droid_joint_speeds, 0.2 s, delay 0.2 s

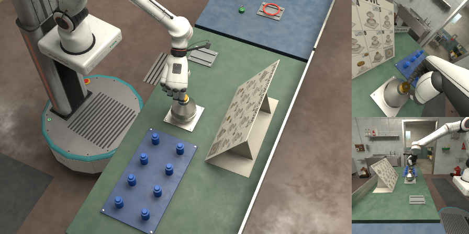R joints -6 24 94 -62 68 76, 693 -54 143, 0 -1 -100, 42 -91 1, 3, tips 9 48 174, 24 81 176, 10 64 89, -15 61 79, -32 59 72. Torso joints 521. Base. Camera 1324 -981 1671, -32 45 -83, 83 55 -2

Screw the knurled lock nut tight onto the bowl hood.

[-0.04, 0.25, -0.38, -0.10, 0.66, 0.22, 1.00, 0.000, 0.000, 0.000, 0.002, -0.006, -0.003, 0.000, 0.000, 0.000, 0.000, 0.000, 0.000, 0.000, 0.000, 0.000, 0.000, 0.000, 0.000, 0.00]
